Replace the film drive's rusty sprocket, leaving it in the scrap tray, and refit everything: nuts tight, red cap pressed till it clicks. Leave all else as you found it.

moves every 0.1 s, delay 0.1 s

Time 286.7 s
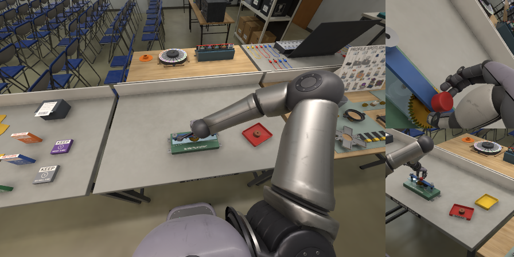C555 R500638341500600500486500599031t512517605i520561605m505561606r492534554e559544305 E492555

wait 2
R500495500
R500490500t500506500i500496500m500495500
R500486500t500507500i500490500m500489500
R499486500i500495500m500494500
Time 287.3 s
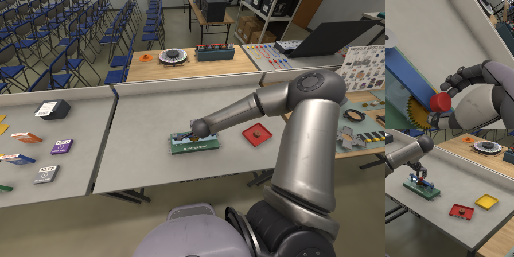C555 R500637341500600500486500599030t512518605i520560605m505561606r492534555e559543305 E492555

R499490500t500506500i500494500m500494500
R499494499t500502499i500498499m500498499
Rt502517494i499491497m499491496r500500499
Rt500504500i500496500m500496500r500500501
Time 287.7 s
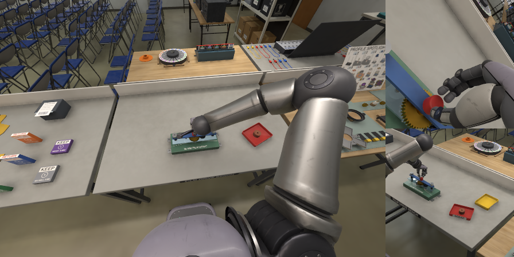C555 R500633342500600500486500599014t512525605i520552605m505552606r492534555e560541303 E492555

Rt500502501m500497501
Rt499497502i500499501r500500501
Rt500506498i499497499m500496498r500500499
R499500500t502519492i498490496m499490495r500500497
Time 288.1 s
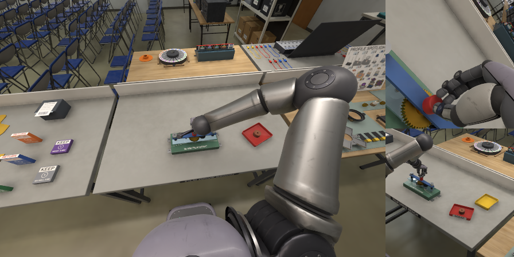C555 R500633342500600500486500599005t513531604i520548605m505548606r492534556e560541303 E492555

R499503500t500500501i500500501m500501500r499500500
R499507499t500495502i501502501m500503502r500500501
R500510499
R500511499
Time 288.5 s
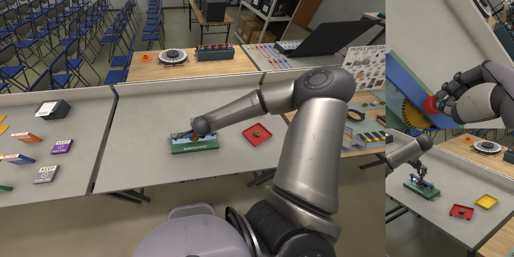C555 R500634342500600500486500599000t513535604i519546605m505546605r491534555e560541303 E492555

R500513499t500497501
R500514499t500496501i501502501m501502501
R500509499i501503501
R500505499
